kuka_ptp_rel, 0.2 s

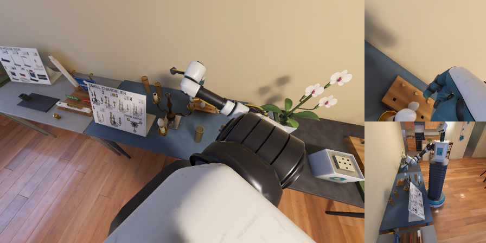R joints -3 50 116 15 -94 73, 393 -488 1027, 0 0 -100, 51 -86 0, 29, tips 15 16 125, 15 77 125, 6 44 73, -10 40 66, -21 39 60. Torso joints 458. Base. Head -44 57. Camera 40 -54 1547, 39 -37 -84, -70 -72 0

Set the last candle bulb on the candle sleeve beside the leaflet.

PTP_REL {A1 -0.99, A2 9.28, A3 -3.62, A4 9.74, A5 10.61, A6 -4.38}
